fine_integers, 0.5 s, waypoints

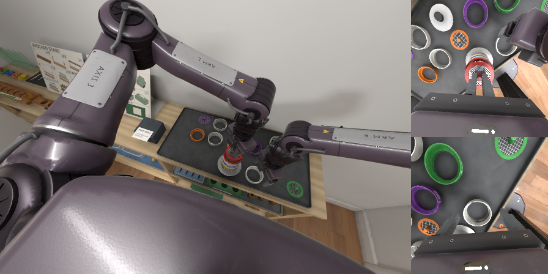R 390 -143 70, 0 0 -100, -87 -50 0, 95. L 402 -3 168, 0 0 -100, -71 -71 0, 12. Base. Camera 121 23 672, 50 19 -84, 35 -94 0
38987,-14281,6993,27152,-15747,13,9501,40241,-295,16846,-29021,12009,22,1175,0,0,0

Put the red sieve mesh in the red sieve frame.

38989,-14294,6984,27150,-15750,8,9502,40247,-120,16840,-29017,12011,6,845,2,-1,-2
